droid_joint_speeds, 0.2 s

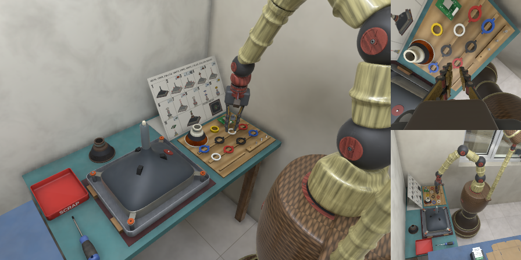R joints 26 16 39 98 2 27 31, 482 -212 134, 1 1 -100, -86 -51 -2, 20. Torso joints 227. Base. Camera 81 609 834, 45 -63 -63, -79 -61 5

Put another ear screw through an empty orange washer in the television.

[0.47, 0.05, 0.08, 0.03, 0.01, -0.16, -1.04, 0.85, 0.000, 0.000, 0.000, 0.00]
